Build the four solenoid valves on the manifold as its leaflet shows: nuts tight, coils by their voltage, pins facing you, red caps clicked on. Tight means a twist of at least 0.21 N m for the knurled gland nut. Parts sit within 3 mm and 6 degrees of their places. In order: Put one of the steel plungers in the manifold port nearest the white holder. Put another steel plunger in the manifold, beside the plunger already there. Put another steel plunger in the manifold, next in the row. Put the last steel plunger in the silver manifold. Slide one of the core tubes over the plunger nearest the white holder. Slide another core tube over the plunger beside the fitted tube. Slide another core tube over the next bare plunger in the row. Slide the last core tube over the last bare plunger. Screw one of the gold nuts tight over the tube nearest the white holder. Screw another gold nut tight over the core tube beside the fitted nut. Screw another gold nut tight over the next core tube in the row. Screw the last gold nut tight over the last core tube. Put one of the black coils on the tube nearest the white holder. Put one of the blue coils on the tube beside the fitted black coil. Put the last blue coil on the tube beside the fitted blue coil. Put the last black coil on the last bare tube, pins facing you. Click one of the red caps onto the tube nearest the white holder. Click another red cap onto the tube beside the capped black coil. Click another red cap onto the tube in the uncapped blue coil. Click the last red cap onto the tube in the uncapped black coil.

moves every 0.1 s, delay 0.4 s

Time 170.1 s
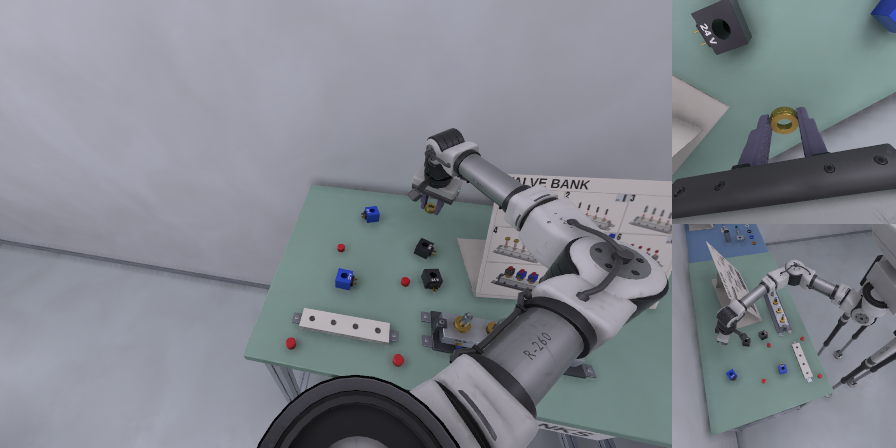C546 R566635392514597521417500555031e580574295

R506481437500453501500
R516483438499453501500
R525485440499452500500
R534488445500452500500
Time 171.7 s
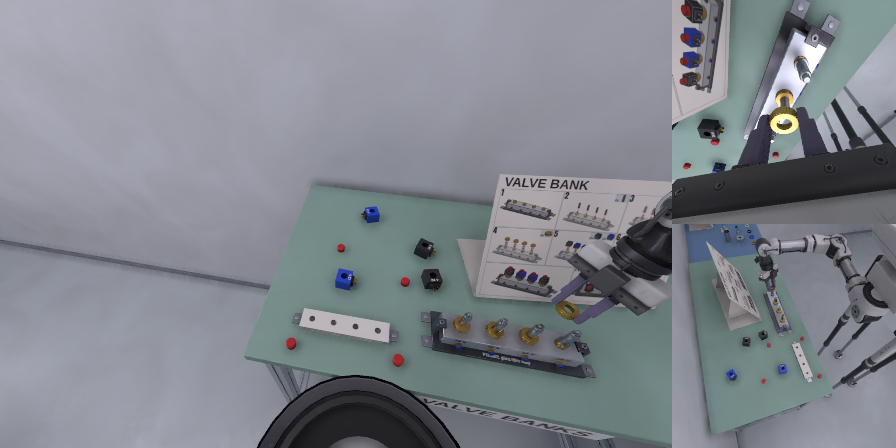C546 R609621307478597488549500413031e591566229

hold
hold
hold
hold
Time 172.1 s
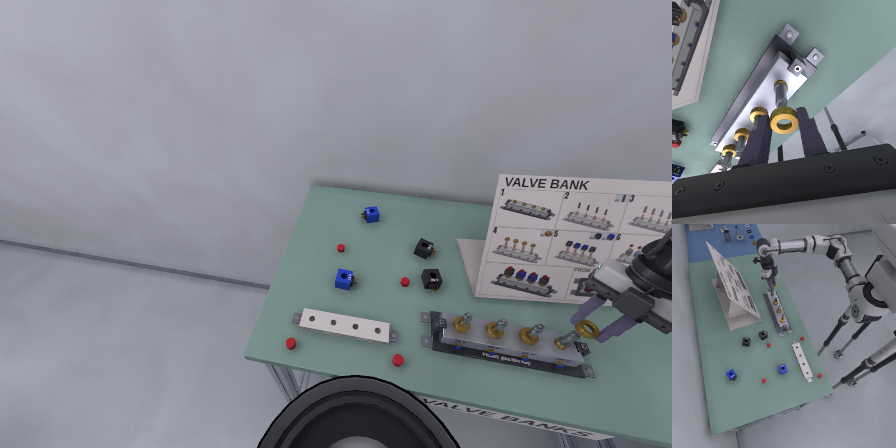C546 R616626302481597485563500423031e591568228

R500500501
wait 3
R500502500
R501505501
R501511501
R500516500
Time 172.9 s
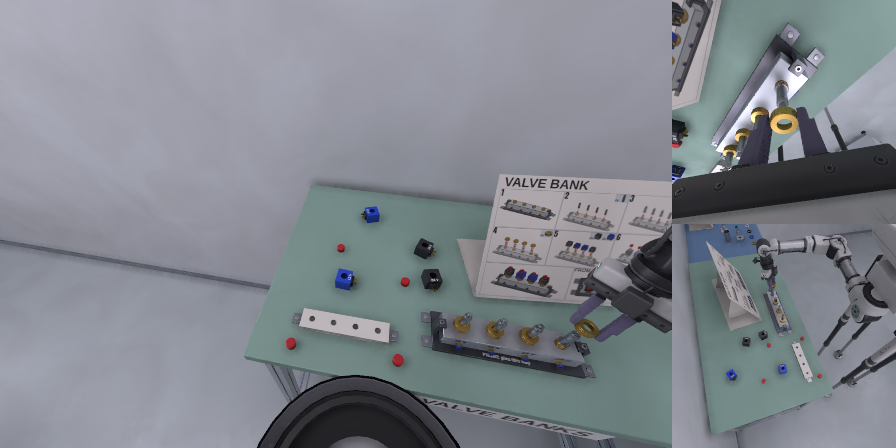C546 R616626303482597485563500422031e591568228

R500518500
R500516500
R500510500
hold
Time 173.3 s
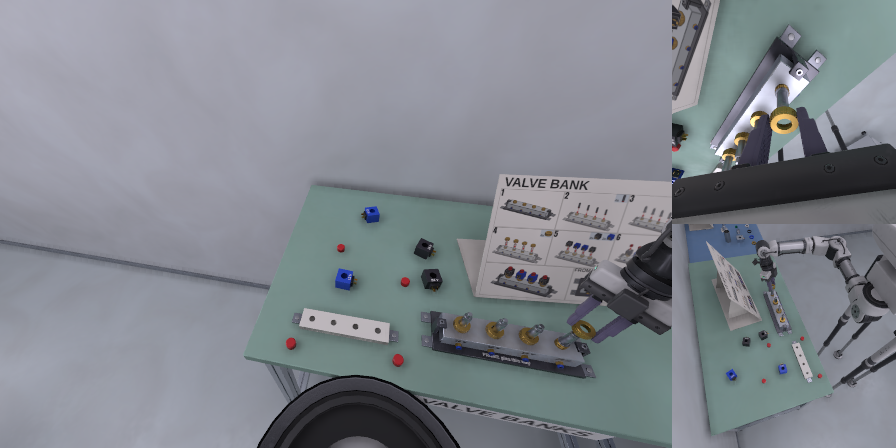C546 R616629303482597485563500422031e592569229

hold
hold
R500507500
R500515500
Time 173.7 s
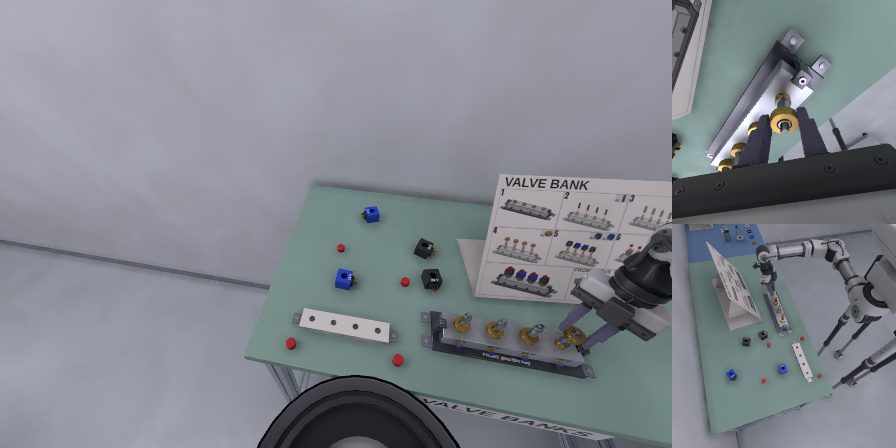C546 R616635303482597485563500423031e592572229

R500518500
R500515500500500500515
R500509500
R500504500
hold
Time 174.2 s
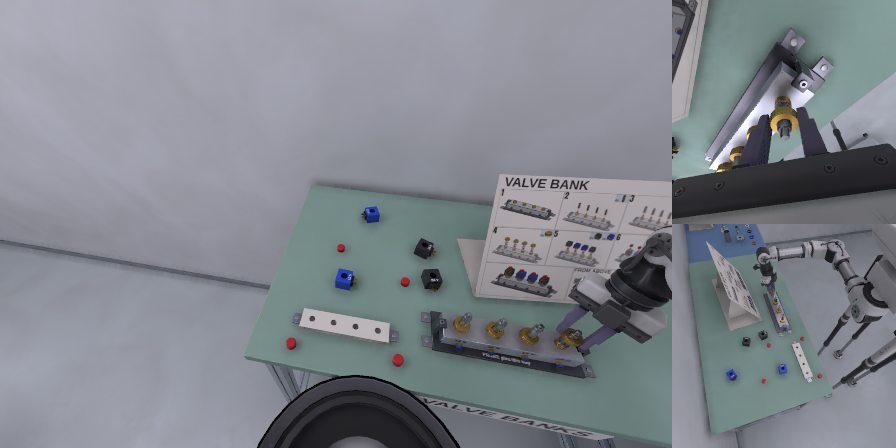C546 R616638303481597485563500422031e592574229

R500500500500500499500
R500499500504500495500
R501499500508500490500
R501499500510500487500
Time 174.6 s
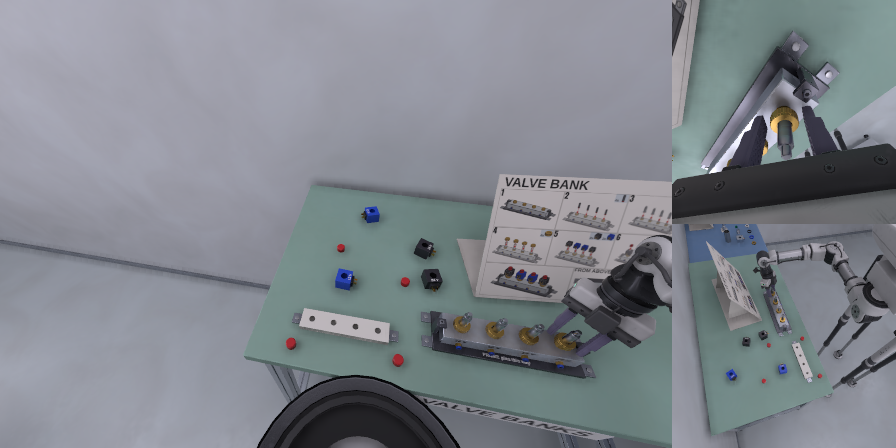C546 R616642303481597485563500422046e592576229

R501499500510500488500
R500499500507500492500
hold
hold
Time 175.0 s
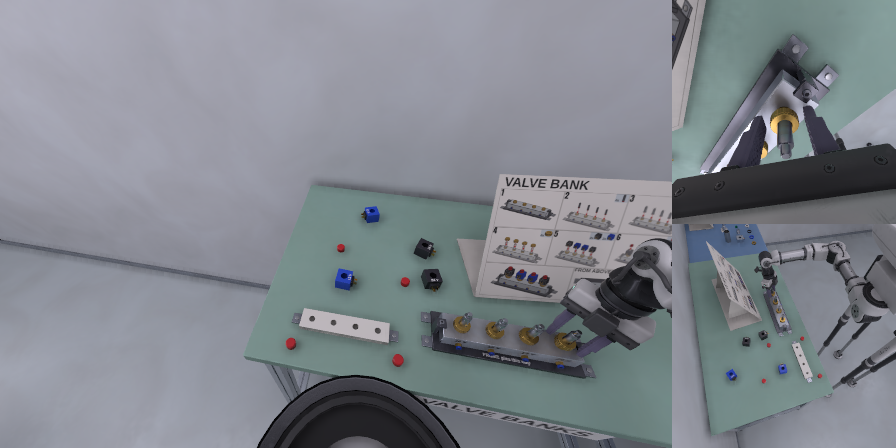C546 R616642303488599490563500423046e591575224

hold
R500501500
R500502500500500500474
hold
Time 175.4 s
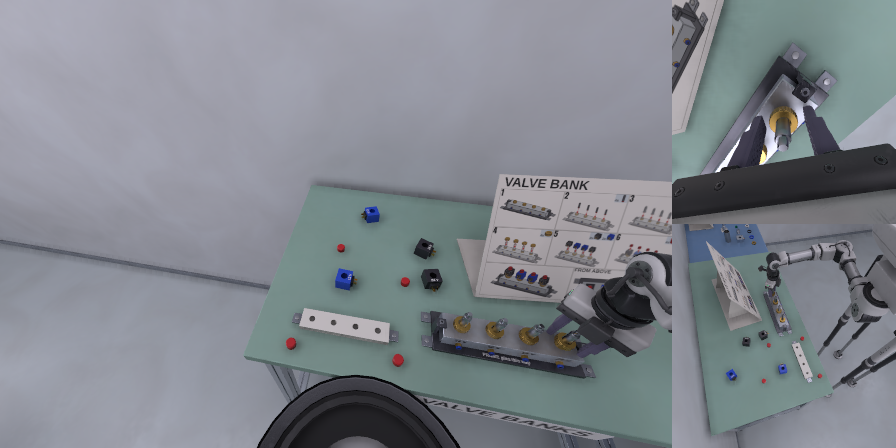C546 R616642303501600500563500423046e589575217

hold
hold
hold
hold
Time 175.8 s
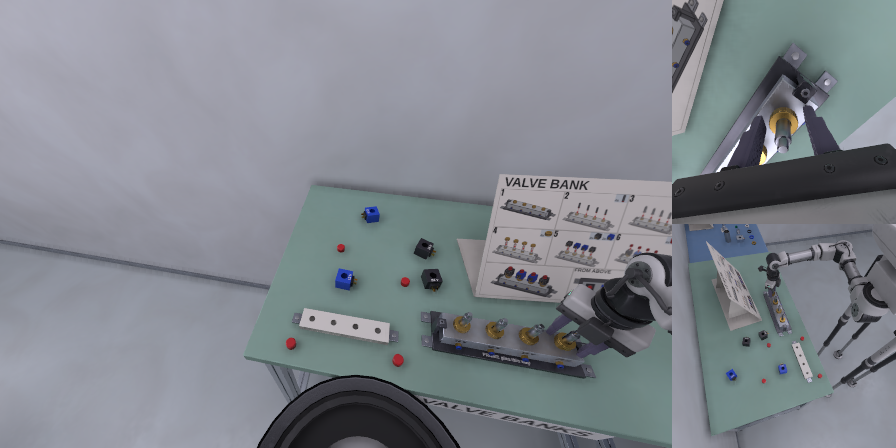C546 R616642303501600500563500423045e589575217

R501500500500504500500
R501500500499524500500
R501500500499547500500
R500500500500559500500
R500500500500561500500
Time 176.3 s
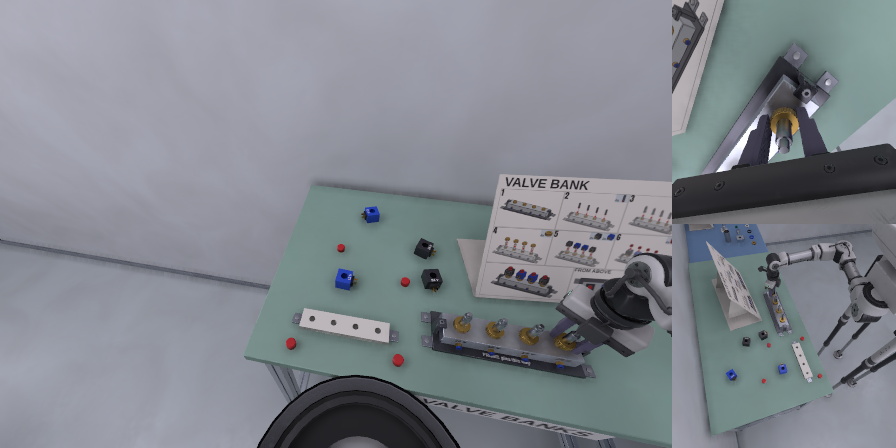C546 R616642303500600500563500423031e589575217

R500500501500560500500
R500500501500560500500
R500500502500561500500e500500500
R501500502499561500500
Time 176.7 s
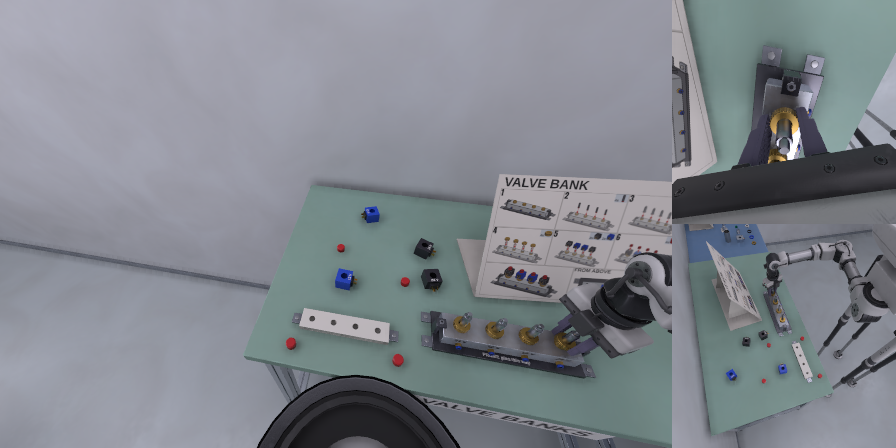C546 R616642303500600500512500401031e589575217

R501500503500560500500
R501500503500560499500
R502500503500561499500
R502500504500561499500
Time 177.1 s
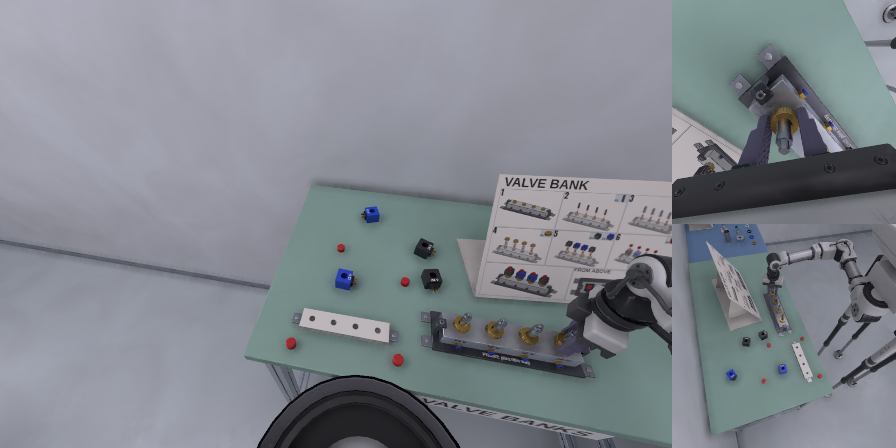C546 R616642302500600500430500428031e589574217

R503500504501561499500
R503500504501561498500e500500500
R504500503501561498500
R504500503500561498500
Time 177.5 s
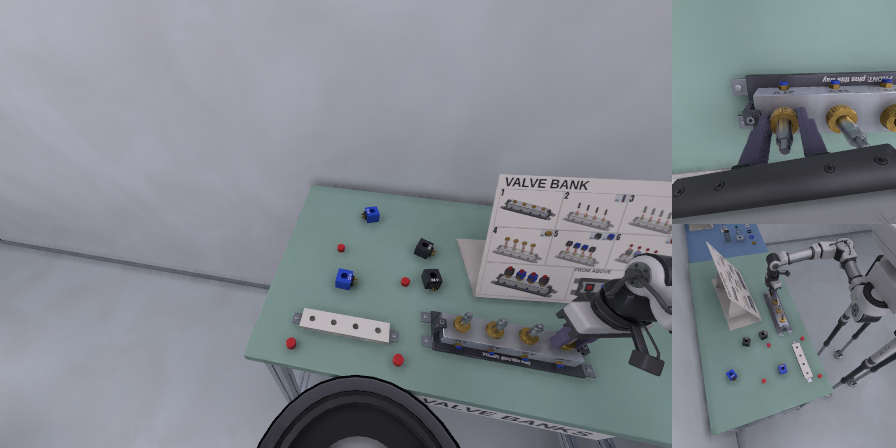C546 R615642302499600499400499509031e589572218

R504500503500561498500
R505500502500561498500
R505500502500560498500
R505500501500560498500
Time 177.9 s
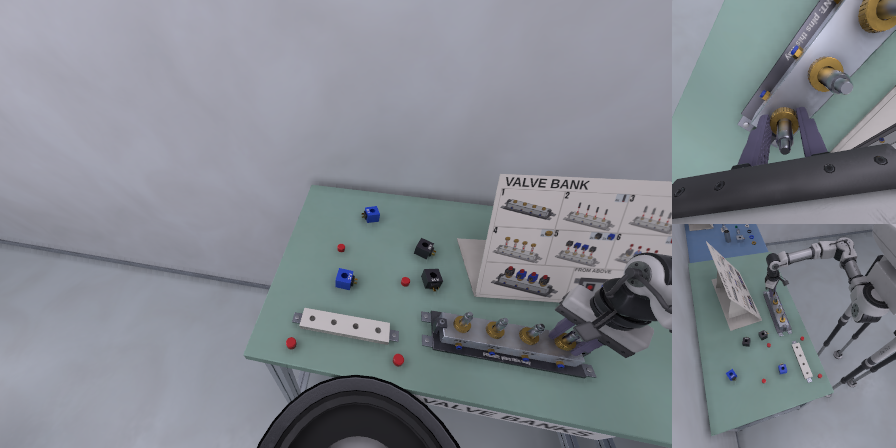C546 R615642302499600499444500583031e589571218

R505500501500561499500
R504500501499561499500e500496501
R504500500499561499500
R504500500499557499500
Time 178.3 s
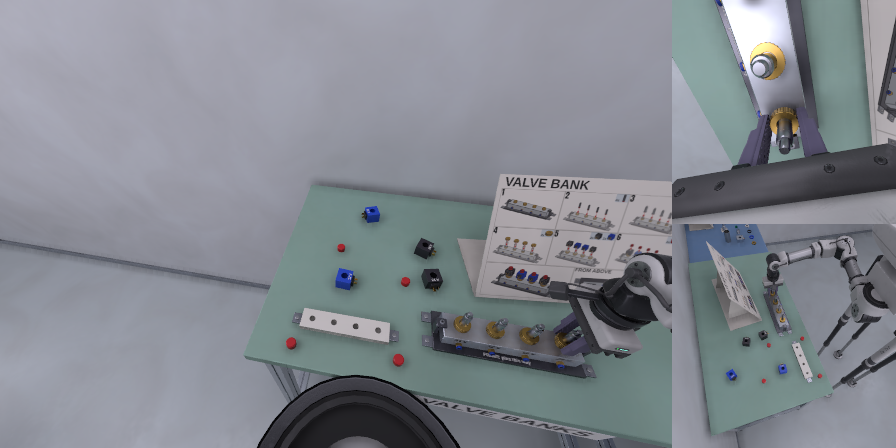C546 R615642303499600500529501596031e589569218

R503500500499536499500
R503500500500514499500
hold
hold
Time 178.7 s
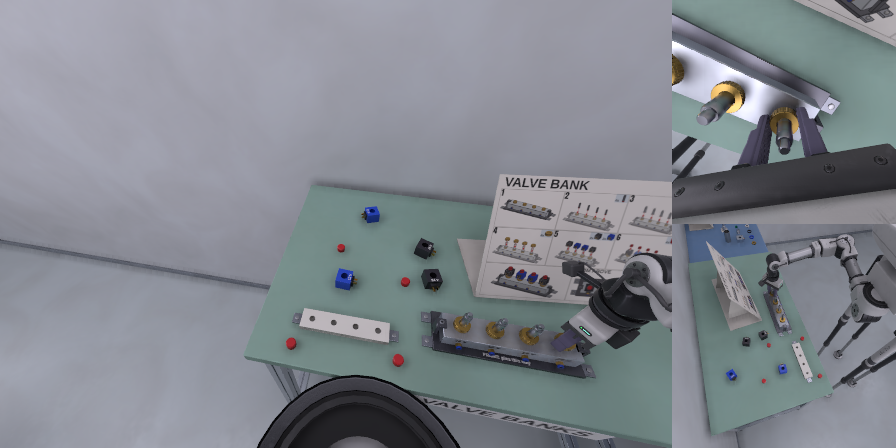C546 R615643303499600500593501538031e589567219

R503500499500500499510
R503500499500500499509
hold
R501500500500499500500
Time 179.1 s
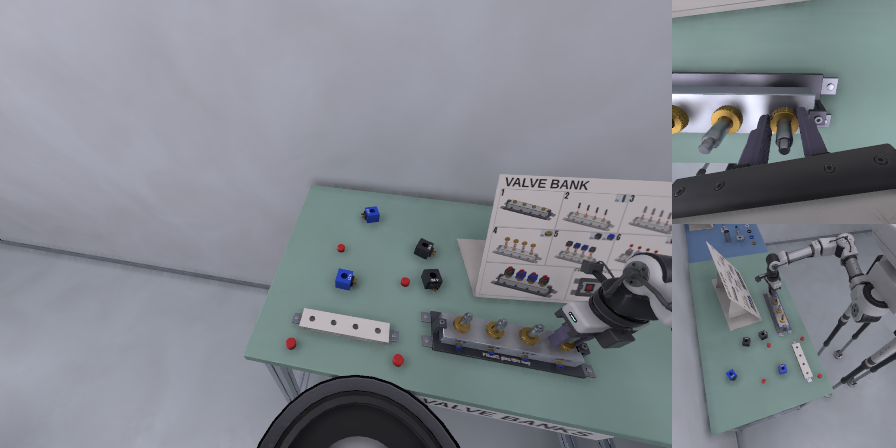C546 R615643303500600500600500506031e589566219

R500499500500495500500
R500499501500475500500
R500499500500454500500
R500500500500443500500
R500500500500441500500
